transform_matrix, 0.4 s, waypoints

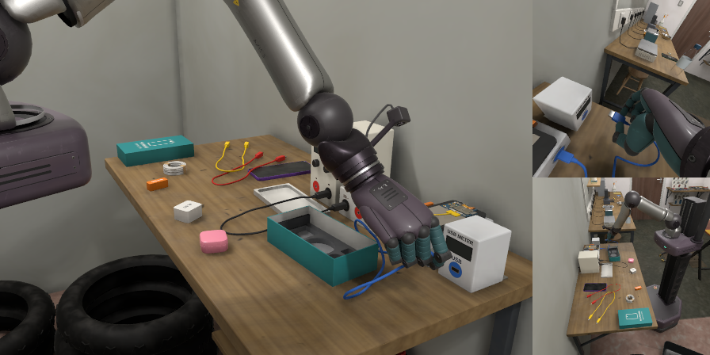R 435 -424 59, 32 -13 -94, -31 -95 3, 4, tips 18 33 107, 18 60 109, 6 45 63, -10 42 56, -22 42 51. Base. Camera -146 -692 408, 67 65 -35, 70 -72 0
matrix: 0.897 -0.305 0.320 0.435 -0.276 -0.952 -0.134 -0.424 0.346 0.031 -0.938 0.059; gripper: 0.004; thumb: 0.018 0.033 0.107; index: 0.018 0.060 0.109; middle: 0.006 0.045 0.063; ring: -0.010 0.042 0.056; little: -0.022 0.042 0.051
base: 0.000 0.000 0.000

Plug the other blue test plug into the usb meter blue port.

matrix: 0.896 -0.306 0.322 0.450 -0.276 -0.951 -0.137 -0.429 0.348 0.033 -0.937 0.033; gripper: 0.000; thumb: 0.021 0.061 0.087; index: 0.024 0.033 0.087; ring: -0.010 0.042 0.057
